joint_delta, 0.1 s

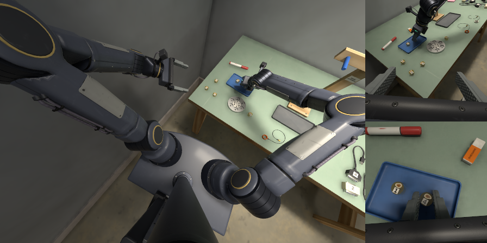R joints 14 60 33 84 89 -37 58, 659 -119 27, 53 8 -84, 14 -99 0, 23. L joints 22 -1 -4 130 57 52 40, 379 187 221, 47 -72 -51, -88 -43 -20, 110. Torso joints 539. Camera 23 25 676, 32 16 -93, 44 -90 0

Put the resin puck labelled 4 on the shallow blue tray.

R500501500499500500500519
